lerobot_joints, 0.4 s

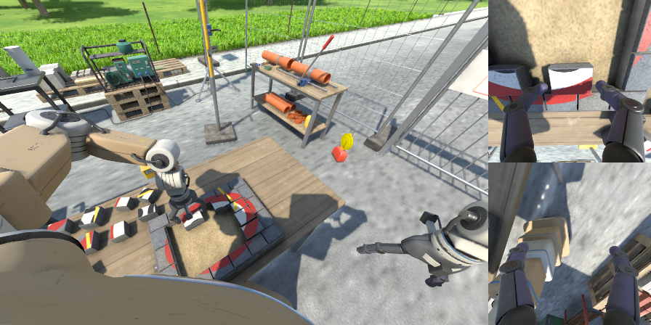R joints 107 46 -118 127 -70 0 -94, 307 -297 1006, 0 0 -100, -14 -99 0, 126, tips 0 -74 146, 0 74 147. L joints 75 51 -108 114 -66 -21 113, 288 321 878, 0 0 -100, -80 60 0, 78, tips 0 50 146, 0 -44 147. Torso joints 615. Base. Camera 91 28 1484, 64 24 -73, 35 -94 0
{"right_j1.pos": 107.5, "right_j2.pos": 46.2, "right_j3.pos": -118.5, "right_j4.pos": 126.6, "right_j5.pos": -70.2, "right_j6.pos": 0.1, "right_j7.pos": -94.4, "right_grip.pos": 100, "right_thumb_x.pos": 0.0, "right_thumb_y.pos": -74.5, "right_thumb_z.pos": 146.1, "right_index_x.pos": 0.0, "right_index_y.pos": 73.8, "right_index_z.pos": 146.7, "left_j1.pos": 75.3, "left_j2.pos": 51.2, "left_j3.pos": -108.2, "left_j4.pos": 113.8, "left_j5.pos": -65.6, "left_j6.pos": -20.6, "left_j7.pos": 112.7, "left_grip.pos": 62, "left_thumb_x.pos": 0.0, "left_thumb_y.pos": 50.3, "left_thumb_z.pos": 146.3, "left_index_x.pos": 0.0, "left_index_y.pos": -43.9, "left_index_z.pos": 147.3, "t1.pos": 614.5, "forward.pos": 0.0, "left.pos": 0.0, "turn_left.pos": 0.0}

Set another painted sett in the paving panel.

{"right_j1.pos": 107.6, "right_j2.pos": 46.2, "right_j3.pos": -118.4, "right_j4.pos": 126.7, "right_j5.pos": -70.3, "right_j6.pos": 0.3, "right_j7.pos": -94.4, "right_grip.pos": 100, "right_thumb_x.pos": 0.0, "right_thumb_y.pos": -74.4, "right_thumb_z.pos": 146.1, "right_index_x.pos": 0.0, "right_index_y.pos": 73.6, "right_index_z.pos": 146.8, "left_j1.pos": 83.5, "left_j2.pos": 62.7, "left_j3.pos": -107.8, "left_j4.pos": 115.5, "left_j5.pos": -69.3, "left_j6.pos": -13.1, "left_j7.pos": 114.6, "left_grip.pos": 76, "left_thumb_x.pos": 0.0, "left_thumb_y.pos": 56.3, "left_thumb_z.pos": 146.4, "left_index_x.pos": 0.0, "left_index_y.pos": -55.3, "left_index_z.pos": 146.5, "t1.pos": 613.7, "forward.pos": 0.0, "left.pos": 0.0, "turn_left.pos": 0.0}
